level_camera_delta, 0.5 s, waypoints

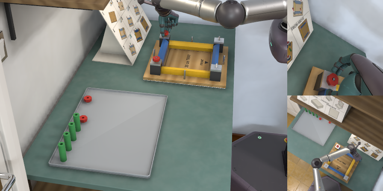R 103 862 1770, -1 100 0, 42 0 91, 42, tips 14 19 124, 24 77 125, 7 75 125, -10 41 62, -22 40 55. Base. Camera 1755, 0 57 82, 100 0 0

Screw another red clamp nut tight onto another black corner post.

R493467491500496500499t500500500i500497500m500499500r500500504l501500504 B500500500
